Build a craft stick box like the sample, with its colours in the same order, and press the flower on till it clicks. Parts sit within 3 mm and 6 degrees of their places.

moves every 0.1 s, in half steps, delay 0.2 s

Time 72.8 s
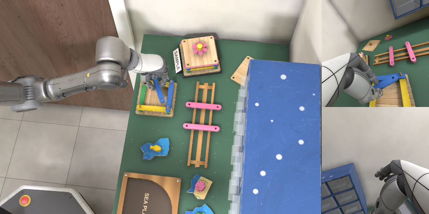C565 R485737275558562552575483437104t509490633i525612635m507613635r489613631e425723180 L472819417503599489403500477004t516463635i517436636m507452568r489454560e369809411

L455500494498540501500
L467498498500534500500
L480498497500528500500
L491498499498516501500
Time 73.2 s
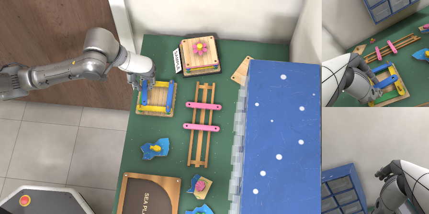C565 R485737275558562552575483437104t509490633i525612635m507613635r489613631e425723180 L463820416499599489400500505004t516463635i517436636m507452568r489454560e359805419

hold
Lt501491497
L497498499
hold
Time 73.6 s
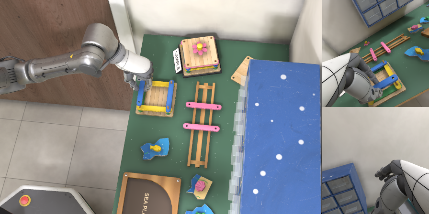C565 R485737275558563552575483436104t509490633i525612635m507613635r489613631e425723180 L462820416498599488401499512004t516463634i517436636m507452568r489454560e359803421

L496502500
L496504500
L497504499
L497502499
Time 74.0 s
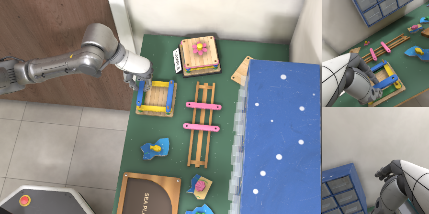C565 R485737275558563552575483436104t509490633i525612635m507613635r489613631e425723180 L462820416498599488401499512004t516464634i517436636m507452568r489454560e358803421

L497504499
L498508501
L498512501
L499516498
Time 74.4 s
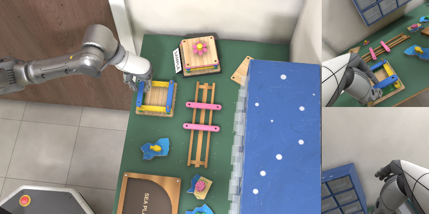C565 R485737275558563552575483436104t509490633i525612635m507613635r489613631e425723180 L462821416498599488401499512004t516464634i517436636m507452568r489454560e358804420

L499520498t501491498
L498520501t501491498
L498516501t501491498
L497512499t501490497
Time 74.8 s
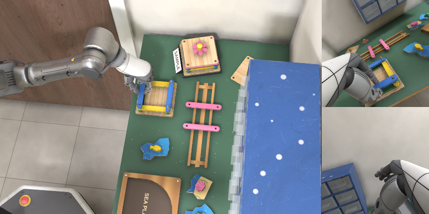C565 R485737275558563552575483436104t509490633i525612635m507613635r489613631e425723180 L462826416498599488401499512004t516464634i517436636m507452568r489454560e357804419

Lt501490497
Lt501490497
Lt501491498
Lt501491498
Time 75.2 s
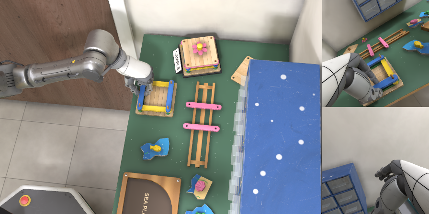C565 R485737275558563552575483436104t509490633i525612635m507613635r489613631e425723180 L462827416498599488401499512004t516464634i517436636m507452568r489454560e356805418

Lt500493498i501507498
Lt500497499i500502499
Lt500500499i500499500
Lt500501500
